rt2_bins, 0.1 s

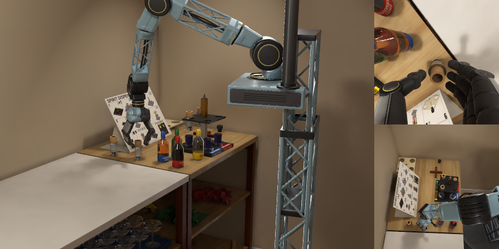R 671 -48 92, 1 1 -100, 82 57 1, 50, tips 0 -37 175, 30 34 178, 0 36 178, -30 35 178. Base. Camera -310 2367 827, 28 -93 -24, -96 -29 1

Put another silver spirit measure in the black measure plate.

0 128 128 128 128 128 128 199 128 131 128 128 125 128 128 125 128 128 125 128 128 128 128
